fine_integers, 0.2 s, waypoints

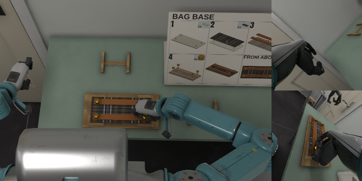R 387 -138 25, 0 1 -100, 42 91 1, 4, tips 15 34 107, 22 60 110, 7 45 70. L 504 274 119, 41 -7 -91, -89 16 -42, 19, tips 17 -23 106, 17 -70 108, 6 -43 74. Base. Camera -52 -124 1310, 39 2 -92, 3 -100 -1
38666,-13796,2522,-6790,-30660,-87,394,1463,3365,10701,2229,5986,10957,674,4532,6950,50367,27405,11860,-18177,21599,-4705,1872,1715,-2308,10637,1705,-7032,10779,643,-4329,7422,0,0,0

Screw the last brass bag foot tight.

38683,-13846,2457,-6799,-30660,-70,0,1947,4094,10317,2005,5182,10448,675,4532,6873,50393,27382,11880,-18176,21599,-4704,1878,1678,-2296,10685,1678,-7022,10711,644,-4339,7422,-11,-24,-1
